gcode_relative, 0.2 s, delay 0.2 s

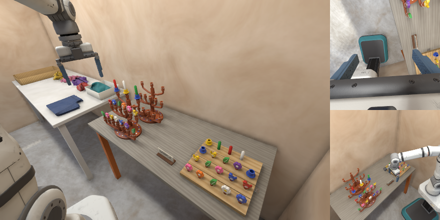R 455 -222 491, 0 0 -100, 0 -100 0, 110. Base. Camera -196 -159 667, 71 -47 -53, -58 -81 -8

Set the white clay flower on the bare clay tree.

G91 G1 X-0.3 Y-0.5 Z0.0
M100 (base) 28.2 -0.9 -2.7
